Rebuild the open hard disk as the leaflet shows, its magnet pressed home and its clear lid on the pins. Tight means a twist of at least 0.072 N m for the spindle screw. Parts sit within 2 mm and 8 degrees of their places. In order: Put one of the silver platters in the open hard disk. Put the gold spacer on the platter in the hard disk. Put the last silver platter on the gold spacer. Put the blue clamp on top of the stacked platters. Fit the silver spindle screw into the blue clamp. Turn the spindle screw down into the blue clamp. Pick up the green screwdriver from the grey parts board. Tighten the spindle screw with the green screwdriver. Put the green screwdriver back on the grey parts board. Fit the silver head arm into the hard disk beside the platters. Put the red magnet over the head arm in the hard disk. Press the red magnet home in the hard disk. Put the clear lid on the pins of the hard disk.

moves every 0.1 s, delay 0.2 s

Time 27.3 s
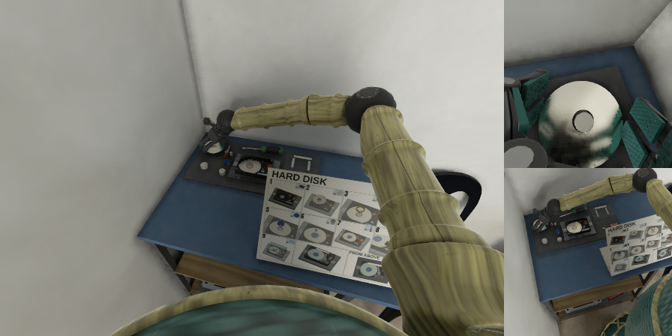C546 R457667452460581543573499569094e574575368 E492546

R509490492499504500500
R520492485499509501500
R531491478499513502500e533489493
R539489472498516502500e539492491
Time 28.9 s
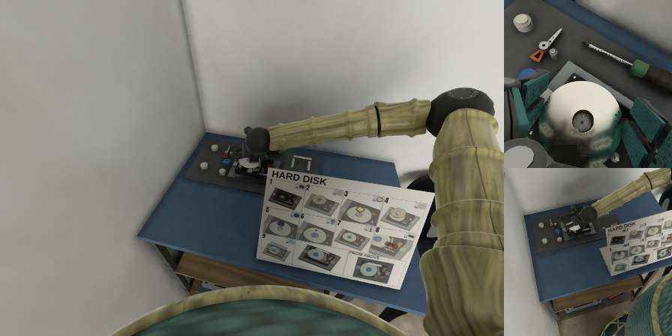C546 R501658418489580559599510506094e615570353 E492546

R500504500499500500500
R500508500498499500500
R500509500
R500508500499500500500
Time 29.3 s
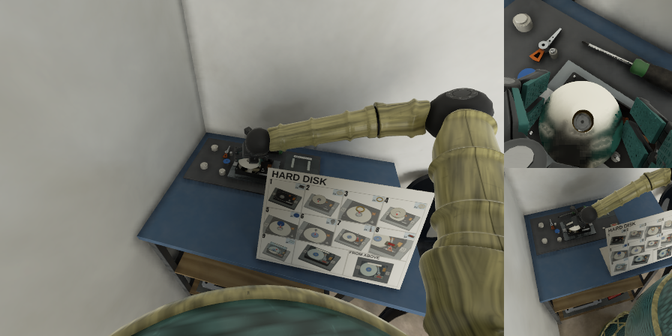C546 R501659418489580558599510506094e615570353 E492546

R500506499
R500503500
R500501500
hold
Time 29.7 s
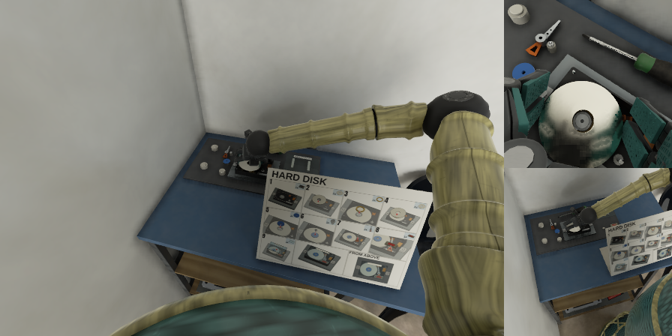C546 R501662418488581557599510506094e615572353 E492546

hold
hold
R500500500500500500510
R500500500500500500508
hold
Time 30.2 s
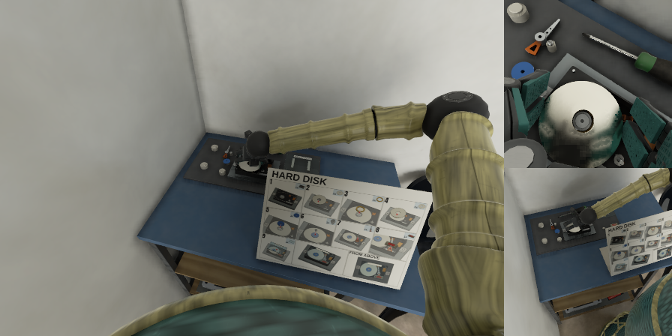C546 R501663418488581557599510506094e615572353 E492546

hold
R499498500
R499495500
R500490499
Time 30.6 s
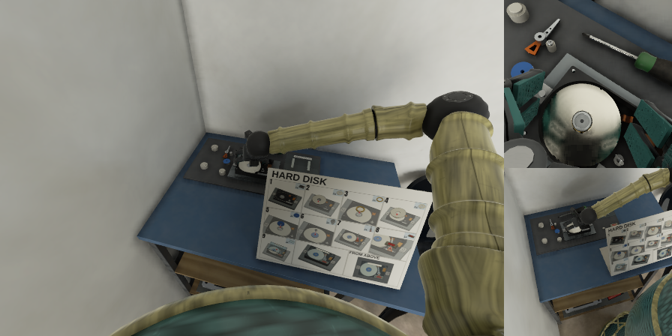C546 R501663418488581557599510506102e615572353 E492546

R500486499
R500488499
R499494500
R499498500
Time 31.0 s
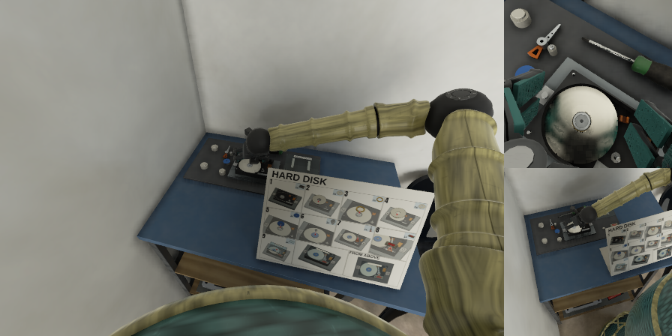C546 R501658418488581557599510506102e615569353 E492546

hold
hold
R490499503500496499460
R478498506501492497460
